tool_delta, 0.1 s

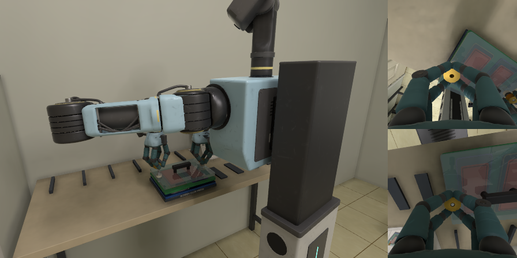R 31 378 853, 0 100 0, -93 0 -37, 0, tips 19 -6 130, 19 8 131, -19 9 131, -19 -8 130. L -146 352 755, 0 100 0, 52 1 85, 0, tips 19 7 130, 19 -8 130, -19 -11 131, -19 12 130. Base. Camera 1267, 0 27 96, 100 1 0

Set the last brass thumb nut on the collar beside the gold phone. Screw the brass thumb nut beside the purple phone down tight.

R500499501500500500500t499507497i500486494m500486493r500511495 L499505500499500500501t500497499i500506498m500511495r500489495 B500500500
